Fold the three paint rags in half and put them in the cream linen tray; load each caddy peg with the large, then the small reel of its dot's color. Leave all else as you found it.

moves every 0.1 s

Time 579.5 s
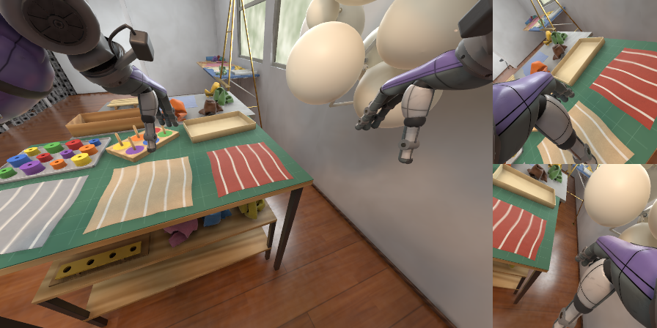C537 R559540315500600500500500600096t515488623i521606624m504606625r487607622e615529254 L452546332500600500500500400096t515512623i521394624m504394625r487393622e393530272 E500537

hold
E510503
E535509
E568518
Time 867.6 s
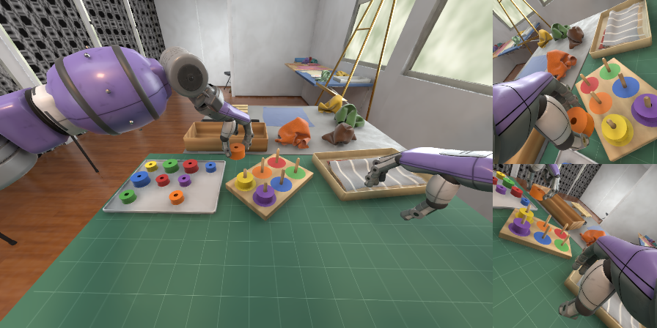C537 R567565302493598516464482592060t515509625i521584625m504584625r487585622e624532212 L494565346500600500427499431041t515484625i524429625m507427625r490457556e414530288 E500537

L534500506
L533500506e528496511
L529502505e524495508
L524504505
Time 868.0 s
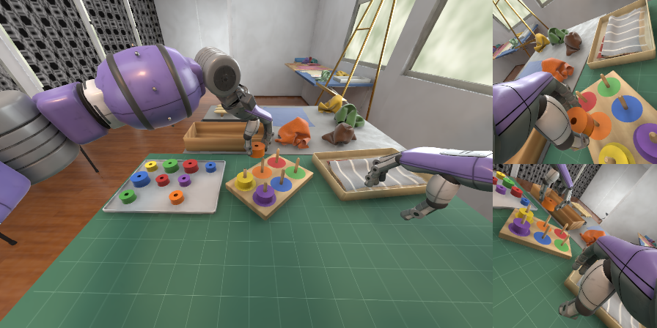C537 R566565302493598516464482592060t515509625i521584625m504584625r487585622e624532212 L507566348500600500427499432041t515484625i524429625m507427625r490457556e426529293 E500537

L518506504
L512507502
L506504501
hold
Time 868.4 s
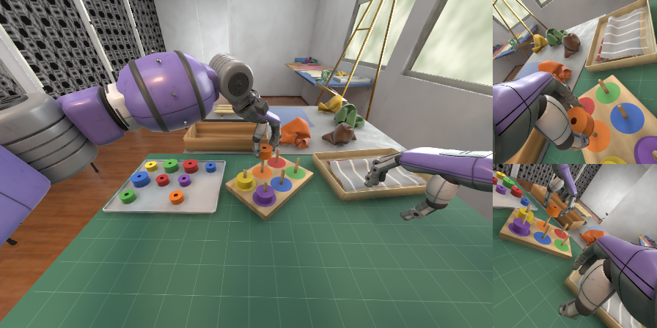C537 R567565302493598516464482592060t515509625i521584625m504584625r487585622e624532212 L512568349500600500427500431041t515484625i524429625m507427625r490457556e431530294 E500537

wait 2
L499501500
L499503499500500499500
L499505500
L499505500
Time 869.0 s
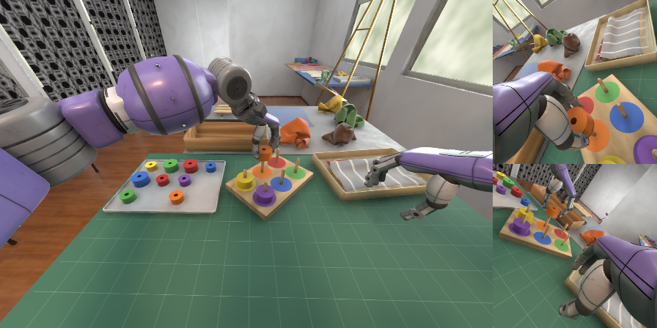C537 R567565302493598516464482592060t515509625i521584625m504584625r487585622e624532212 L512569349501600500427500431041t515484625i524429625m507427625r490457556e430531294 E500537

L500506500
L500506500
L500506500
L500506500
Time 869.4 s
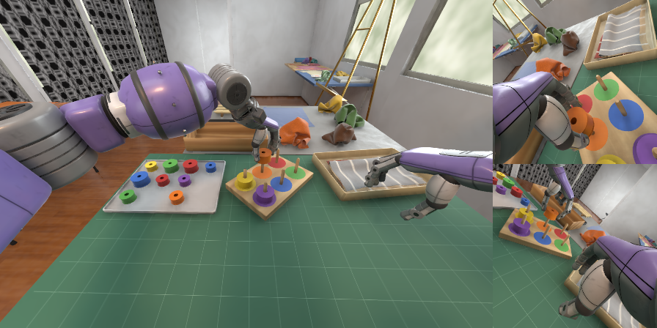C537 R567565302493598516464482592060t515509625i521584625m504584625r487585622e624532212 L512572349501600500427500431041t515484625i524429625m507427625r490457556e430532294 E500537

L500505499
L500505499
L500506500
L500506500
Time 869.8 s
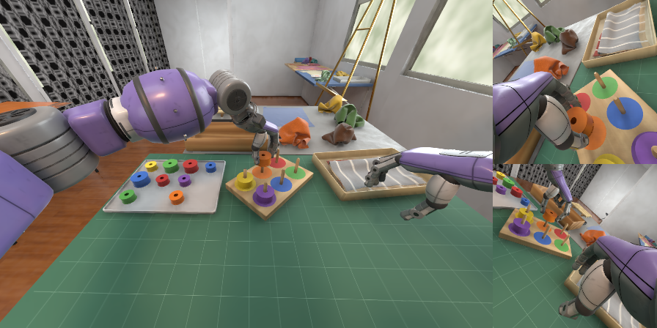C537 R567565302493598516464482592060t515509625i521584625m504584625r487585622e624532212 L512574349501600500427500431041t515484625i524429625m507427625r490457556e430534294 E500537

L500505500
L500506500
L500506500
L500506500
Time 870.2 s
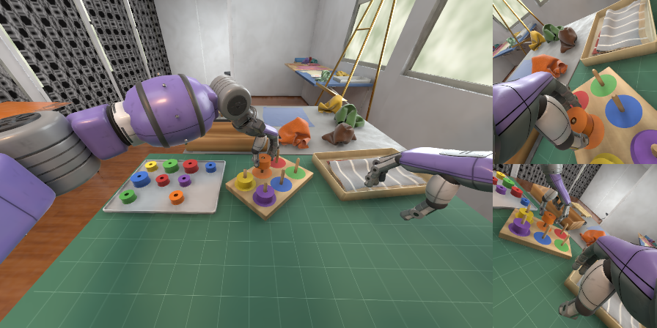C537 R567565302493598516464482592060t515509625i521584625m504584625r487585622e624532212 L512577349501600500427500431041t515484625i524429625m507427625r490457556e430535294 E500537

L500505500
L500505500
L500506500
L500506500
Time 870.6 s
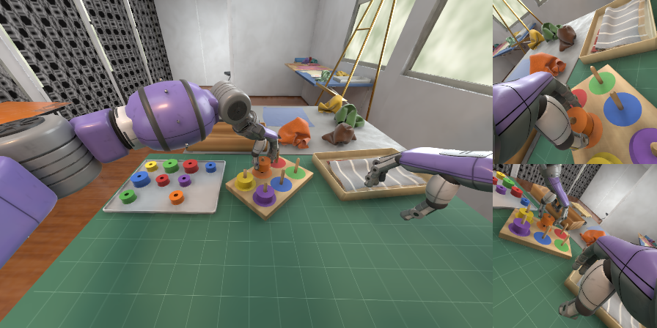C537 R567565302493598516464482592060t515509625i521584625m504584625r487585622e624532212 L512579349501600500427500431041t515484625i524429625m507427625r490457556e430537294 E500537

L500506500
L500505500
L500505500
L500506500
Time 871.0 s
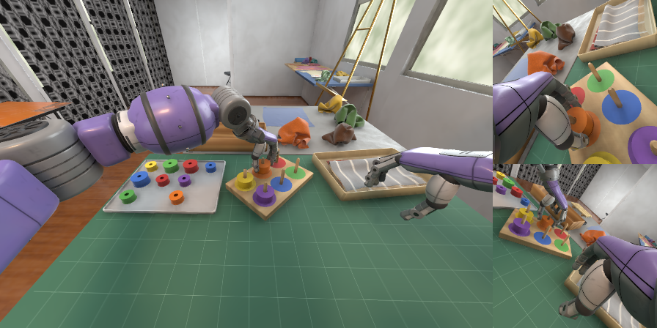C537 R567565302493598516464482592060t515509625i521584625m504584625r487585622e624532212 L512582349501600500427500431041t515484625i524429625m507427625r490457556e430538294 E500537

L500506500
L500505500
L500504500
L500503500
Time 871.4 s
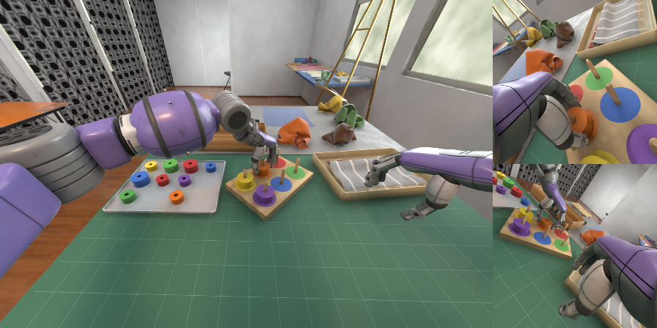C537 R567565302493598516464482592060t515509625i521584625m504584625r487585622e624532212 L512584349501600500427500431041t515484625i524429625m507427625r490457556e430539294 E500537

hold
hold
Lt502490498i499504499m499506498r500499500
Lt501496500i500502500m500503500
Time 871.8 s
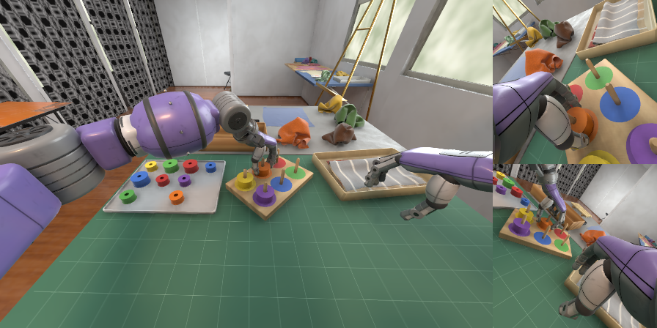C537 R567565302493598516464482592060t515509625i521584625m504584625r487585622e624532212 L512584349501600500427500431041t515484625i524428625m506427625r490457555e430539294 E500537

Lt499500500i500499500m500499500r500501500
Lt499501500r500501500
Lt499501500i500498500m500498500
Lt500502500i500498500m500498500
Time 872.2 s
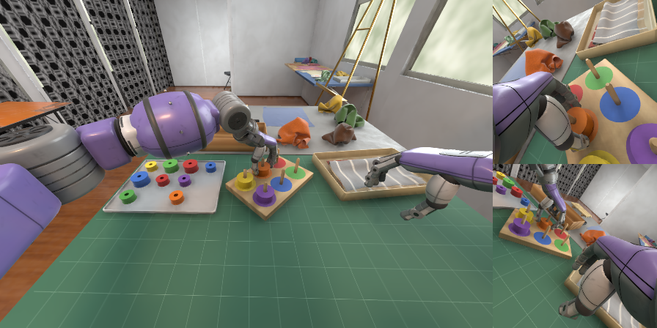C537 R567565302493598516464482592060t515509625i521584625m504584625r487585622e624532212 L512584349501600500427500431044t515485625i524427626m507425625r490458556e430539294 E500537

Lt500504500i500496500m500496500
Lt500507500i500489500m500491500r500501505
Lt500505500r500502507
Lt501502500r500502508
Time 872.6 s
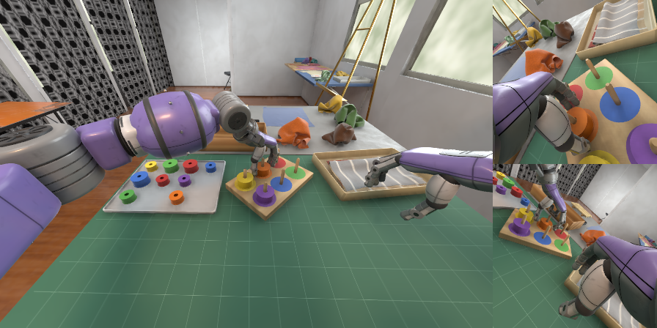C537 R567565302493598516464482592060t515509625i521584625m504584625r487585622e624532212 L512584349501600500427500431060t514491625i524416626m507416625r490459561e430539294 E500537

Lr500501505
Li499500500r500500503
Lr500500502
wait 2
L500495500e499493500
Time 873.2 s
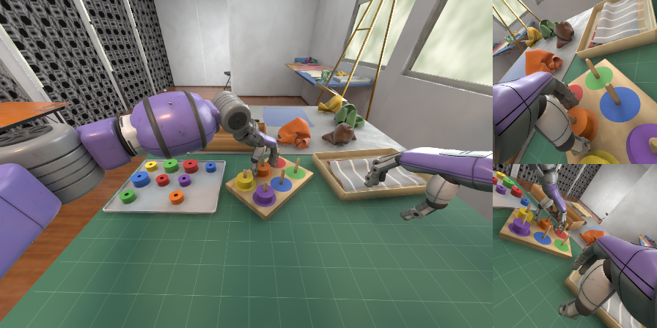C537 R567565302493598516464482592060t515509625i521584625m504584625r487585622e624532212 L512584349501600500427500431060t515491625i523416626m507416625r490460566e430539294 E500537

L500489500500499500500
L500481500
L500476499500500501500
L495471499
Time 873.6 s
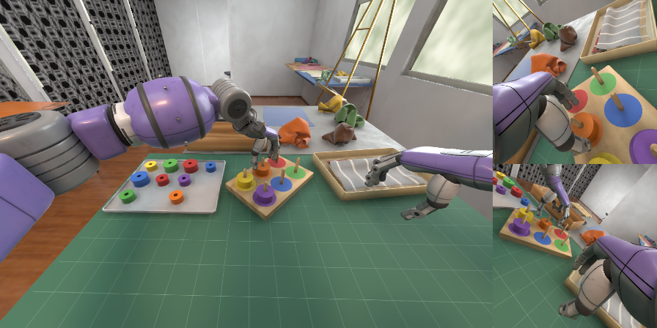C537 R567564301493598516464482592060t515509625i521584625m504584625r487585622e624532212 L511576349500600500428500431060t515491625i523416626m507416625r490460566e430534294 E500537

L490470499
L484479499
L479490499
L474496498
